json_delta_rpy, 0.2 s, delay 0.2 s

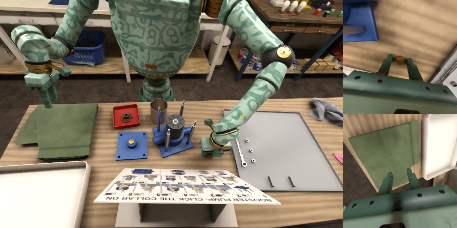R 445 -315 172, 34 -2 -94, 91 25 33, 38. L 477 324 14, -1 0 -100, -24 97 0, 40. Base. Camera 770 148 660, -59 -2 -81, -14 99 8

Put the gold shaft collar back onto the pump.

{"left": {"grip": 0.00}}
